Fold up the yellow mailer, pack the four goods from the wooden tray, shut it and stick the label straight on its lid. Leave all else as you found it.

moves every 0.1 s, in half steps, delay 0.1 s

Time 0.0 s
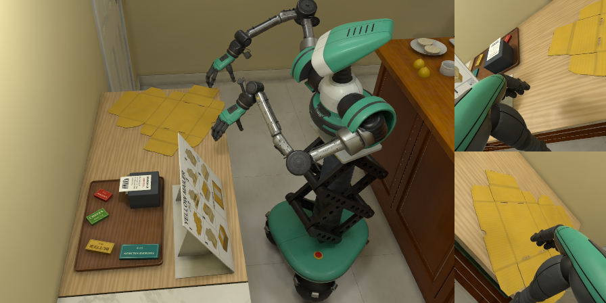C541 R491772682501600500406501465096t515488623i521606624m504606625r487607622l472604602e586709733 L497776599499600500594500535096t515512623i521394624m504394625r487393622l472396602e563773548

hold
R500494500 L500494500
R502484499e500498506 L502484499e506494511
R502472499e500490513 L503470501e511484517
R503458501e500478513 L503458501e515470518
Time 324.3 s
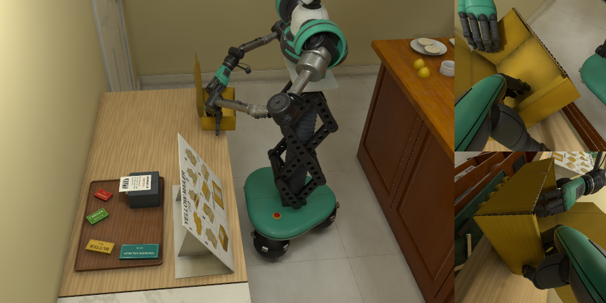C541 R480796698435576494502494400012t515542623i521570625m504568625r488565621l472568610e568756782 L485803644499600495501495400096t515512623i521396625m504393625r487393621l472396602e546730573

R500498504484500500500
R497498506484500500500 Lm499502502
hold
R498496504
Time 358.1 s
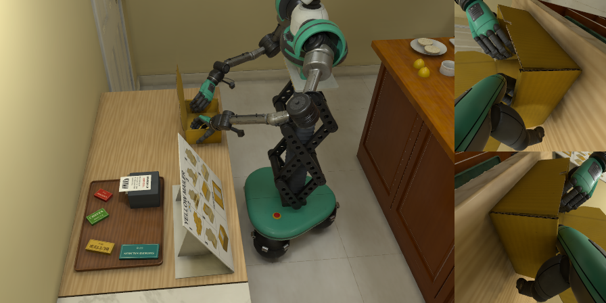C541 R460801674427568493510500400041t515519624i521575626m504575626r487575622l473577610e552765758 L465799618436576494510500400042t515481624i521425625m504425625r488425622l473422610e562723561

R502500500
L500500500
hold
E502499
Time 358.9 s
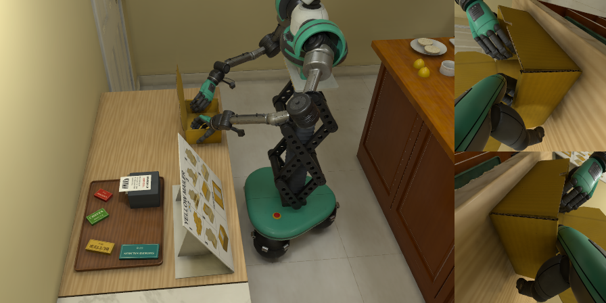C541 R460800674427568493510500400041t515519624i521575626m504575626r487575622l473577610e552765758 L465799618436576494510500400042t515481624i521425625m504425625r488425622l473422610e563723561

E631487
E643486
E641486
E625488
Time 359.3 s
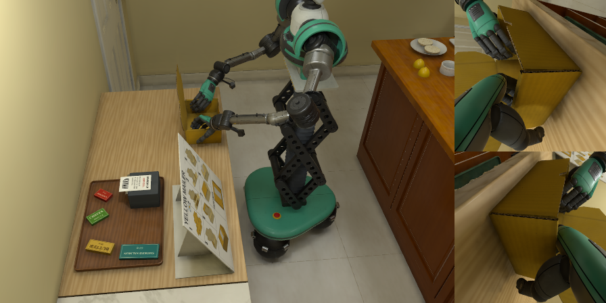C541 R460800674427568493510500400041t515519624i521575626m504575626r487575622l473577610e552765758 L465799618436576494510500400042t515481624i521425625m504425625r488425622l473422610e563723561

E598491
E562494
hold
hold
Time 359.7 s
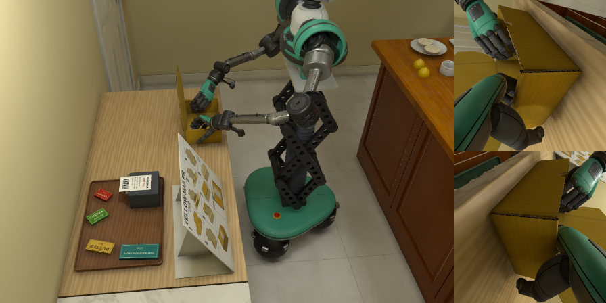C541 R460800674427568493510500400041t515519624i521575626m504575626r487575622l473577610e552765758 L465799618436576494510500400042t515481624i521425625m504425625r488425622l473422610e563723561

hold
hold
hold
hold
R510482502 L512476502
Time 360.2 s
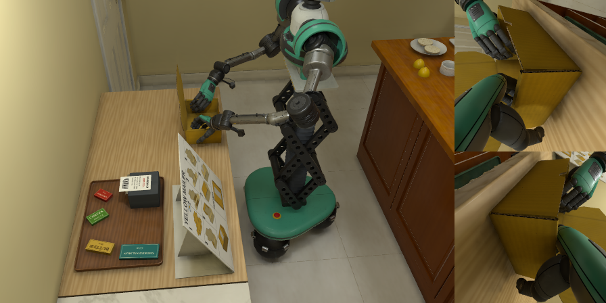C541 R460800674427568493510500400041t515519624i521575626m504575626r487575622l473577610e552765758 L465799618436576494510500400042t515481624i521425625m504425625r488425622l473422610e563723561

R520466502 L523452503
R525458502 L529440503
R525458502 L528442503
R523456503 L525442502
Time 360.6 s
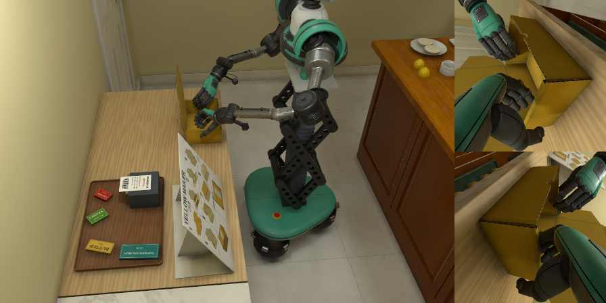C541 R464794674427568493510500400041t515519624i521575626m504575626r487575622l473577610e554765760 L470789619436576494510500400042t515481624i521425625m504425625r488425622l473422610e566718558

R521458504 L521444504502496499500
R519460505 L512444512502488495500
R520462507499502498500 L500446520505480491500m500499500r500499500
R515468515495508493500 L491448525508474488500
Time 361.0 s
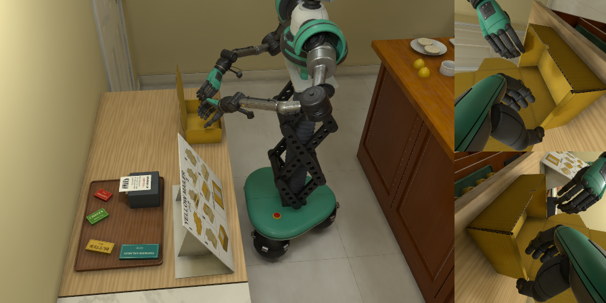C541 R469785675427568493510500400041t515519624i521575626m504575626r487575622l473577610e556765762 L474777620438578491515501401042t515481624i521425625m504425625r488425622l473422610e571712556

R509476527491514489500 L488448529509470485500e479494502
R506482534488516488500 L487448530509466485500
R506482539487518486500e527502508 L487446530509466485500t500501500l500499500
R505484541487520486500e528502505 L488448527509466485500
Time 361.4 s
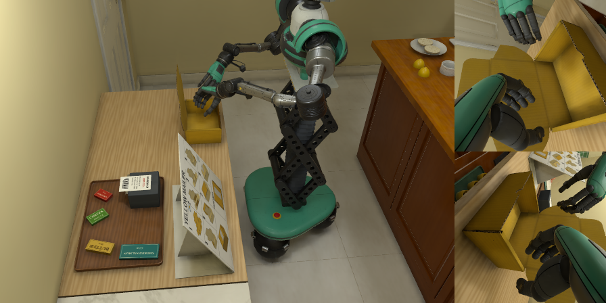C541 R471780681432573495500492400041t515519624i521575626m504575626r487575622l473577610e559765764 L472766626449584483537504407042t515481624i521425625m504424625r488424622l473422610e567711556

R506486543487520486500e528502510 L486448528509466485500i500499500
R505490548487520484500 L486448528509466485500
R502490551485520485500 L486448528509466485500t500501500m500499500r500499500l500499500
R500490556487520486500 L484452529509466485500
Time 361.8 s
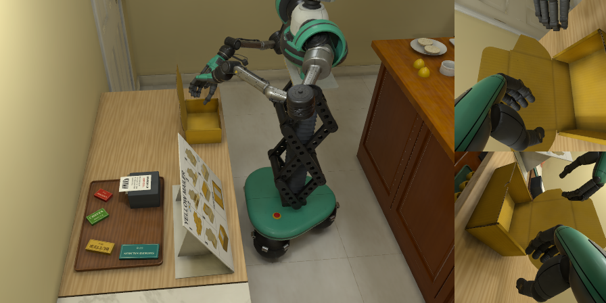C541 R473777691440580496484483403041t515519624i521575626m504575626r487575622l473577610e565765766 L469756631464591478559505420043t515482624i521424625m504424625r488424622l473421610e559712559

R499492564487520486500 L480454530509466485500t500501500i500499500m500498500
R500492565487520484500 L480454528509466485500r500499500
R500494565487520484500 L480454528507468486500t500502500i500498500r500499500l500499500
R500494565487520486500e524494511 L481456528507468486500
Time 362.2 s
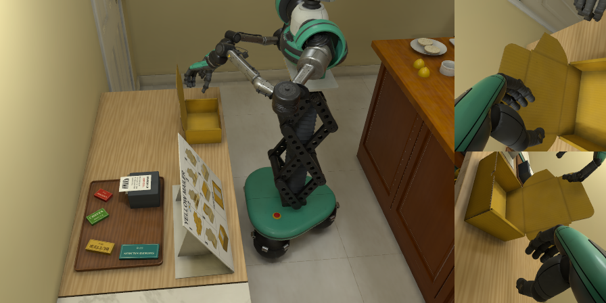C541 R473776704449586496467476408041t515519624i521575626m504575626r487575622l473577610e570763771 L466746637480595478578502437046t515483624i521423625m504422625r488423622l473421610e547713565

R500494565487520486500 L481456528509468485500m500499500r500498500l500498500
R500494565487522486500 L481456528509468485500
R498492566488522483500 L481458528509468485500
R498494566488520483500 L481462528509466485500
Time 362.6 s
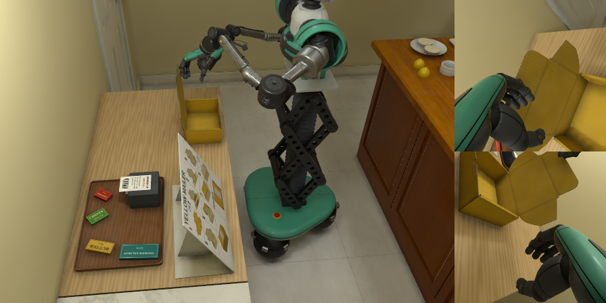C541 R473775718458590494451472417041t515519624i521575626m504575626r487575622l473577610e576761774 L463737643496598481590496457048t515485624i521422625m504422625r488421621l473419610e535711573

R499496568487520486500 L481466526510466487500t500501500i500499500m500499500l500499500
R500496570487520486500 L482468525508468488500
R502496571487520484500e513494505 L484468524507468486500i500499500r500499500
R501496574487520484500e511496504 L484468524509466485500t500501500
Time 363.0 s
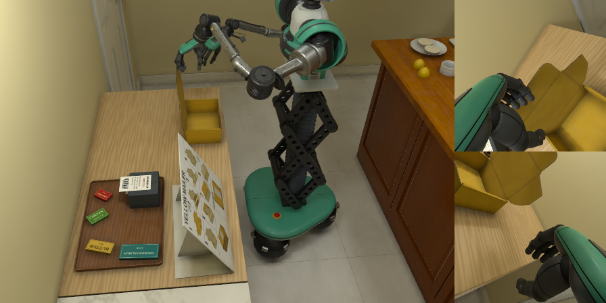C541 R473774733467594491437471428041t515519624i521575626m504575626r487575622l473577610e579759777 L459730649510599488597488480050t515485624i521421625m504421625r488421621l473418610e526708583

R501498574489520485500e509494505 L482468523510466487500t500501500i500499500m500499500r500499500l500499500
R501498574489520485500 L482468523510468487500
R501496569489520485500 L483470522508470488500
R501498543493512490500 L491482515505482491500
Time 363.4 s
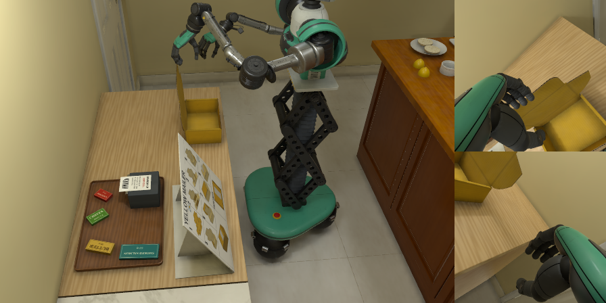C541 R474773748476596486424473441041t515519624i521575626m504575626r487575622l473577610e581758778 L456723655522598499598478503051t515486624i521420625m504420625r488420621l473417610e520704592

R500500515
hold
L501500497501500502500
hold
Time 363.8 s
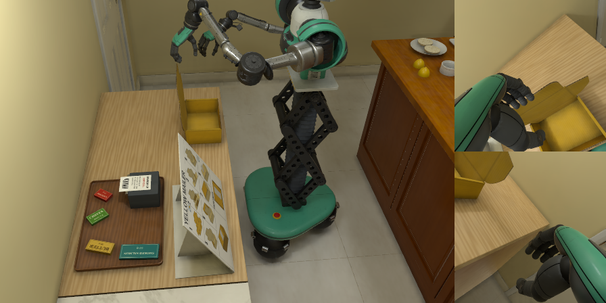C541 R474773752479597485421474444041t515519624i521575626m504575626r487575622l473577610e581758779 L455721656524597502597476508051t515486624i521420625m504420625r488420621l473417610e518702596

hold
hold
B500503500
B500508500
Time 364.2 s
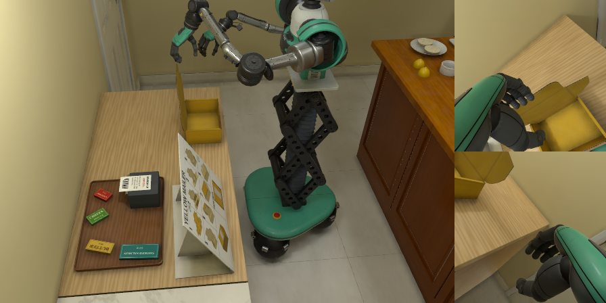C541 R474773752479597485421474444041t515519624i521575626m504575626r487575622l473577610e581757779 L455722656524597502597476508051t515486624i521420625m504420625r488420621l473417610e518702596

B501514500
B501519500
B501525500
B501531501
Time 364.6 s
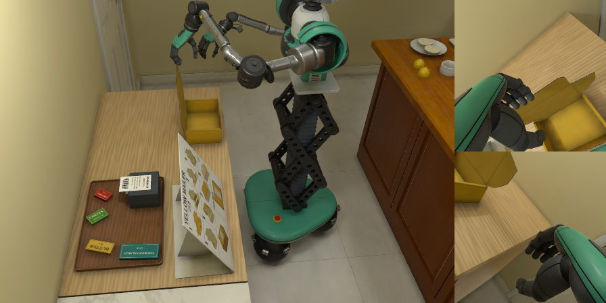C541 R474774745479597485421474444041t515519624i521575626m504575626r487575622l473577610e581757774 L456722650524597502597476508051t515486624i521420625m504420625r488420621l473417610e518702590

B501536501
B501540500
B502545500
B502550501
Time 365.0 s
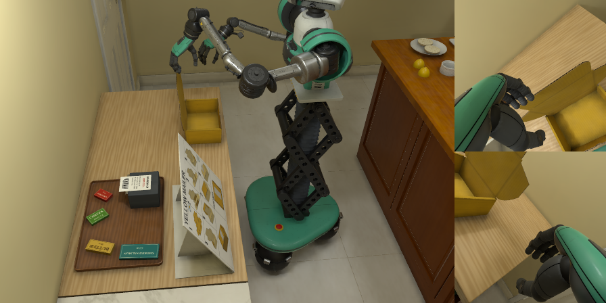C541 R475774729479597485421474444041t515519624i521575626m504575626r487575622l473577610e582757759 L457722634524597502597476508051t515486624i521420625m504420625r488420621l473417610e519702575

B502553501
B502556501
B502559501
B502562501
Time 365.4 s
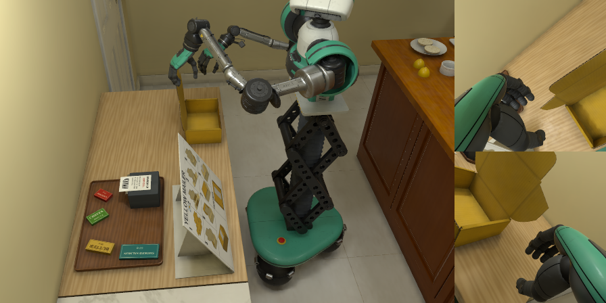C541 R476774706479597485421474444041t515519624i521575626m504575626r487575622l473577610e583757737 L458722610524597502597476508051t515486624i521420625m504420625r488420621l473417610e521702553

B503564500
B503565500
B502566501
B502566501
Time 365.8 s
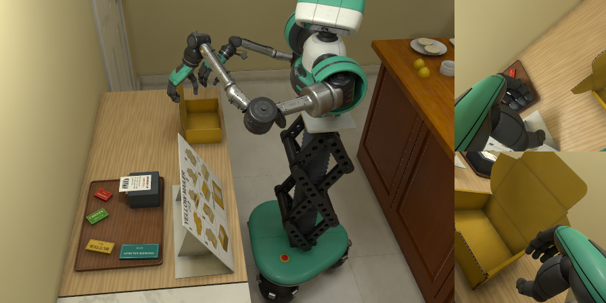C541 R477773678479597485421474444041t515519624i521575626m504575626r487575622l473577610e584757710 L459722582524597502597476508051t515486624i521420625m504420625r488420621l473417610e522702526

B502566501
B502565501
B502564501
B503562501
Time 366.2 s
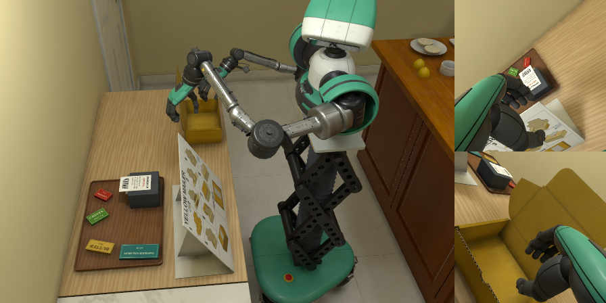C541 R479773650479597485421474444041t515519624i521575626m504575626r487575622l473577610e586757682 L461722554524597503597476509051t515486624i521420625m504420625r488420621l473417610e524702498

B503560501
B502558501
B502554500
B502550500
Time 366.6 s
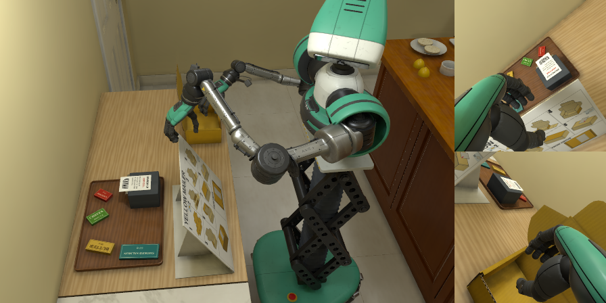C541 R480773624479597485422475443041t515519624i521575626m504575626r487575622l473577610e587757656 L463722528524597503597476509051t515486624i521420625m504420625r488420621l473417610e526702472

B502546501
B501542501
B501537500
B501532500
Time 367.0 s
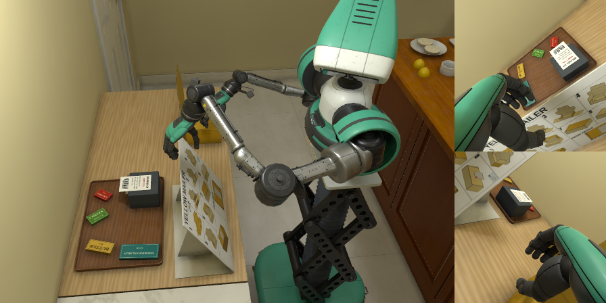C541 R481773605479597485422475443041t515519624i521575626m504575626r487575622l473577610e588757636 L464722509524597503597476509051t515486624i521420625m504420625r488420621l473417610e527702452

B501526501
B501520501
B501515500
B500509500
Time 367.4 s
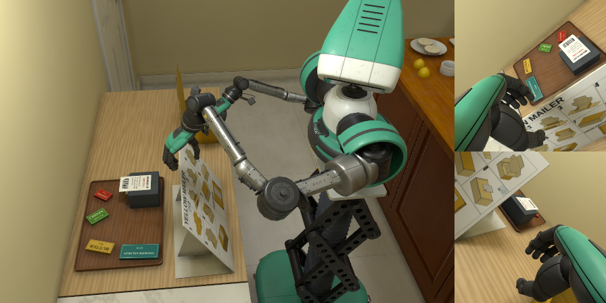C541 R482773594479597485422475443041t515519624i521575626m504575626r487575622l473577610e589757625 L465722498524597503597476509051t515486624i521420625m504420625r488420621l473417610e528702440

hold
hold
hold
hold
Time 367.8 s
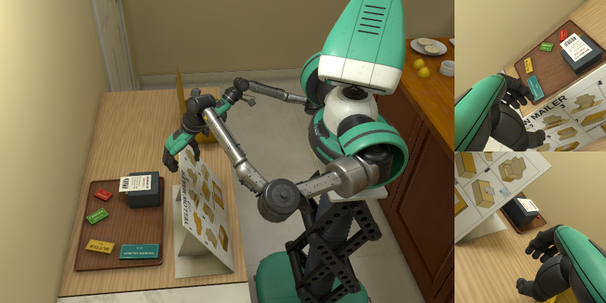C541 R482773593479597485422474443041t515519624i521575626m504575626r487575622l473577610e589757622 L465722497524597503597476509051t515486624i521420625m504420625r488420621l473417610e528702438

hold
hold
E491499
E467494
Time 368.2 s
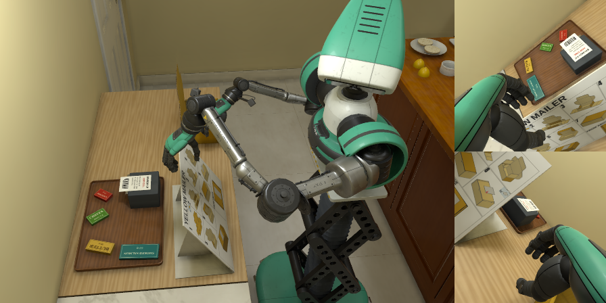C541 R482773593479597485422475443041t515519624i521575626m504575626r487575622l473577610e589757622 L465722497524597503597476509051t515486624i521420625m504420625r488420621l473417610e528702438

E433489
E400483
E378480
E371478
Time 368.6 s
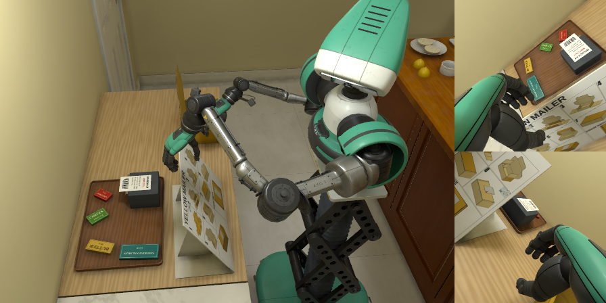C541 R482773593479597485422474443041t515519624i521575626m504575626r487575622l473577610e589757622 L465722497524597503597476509051t515486624i521420625m504420625r488420621l473417610e528702438

E380480
E405484
E441491
hold
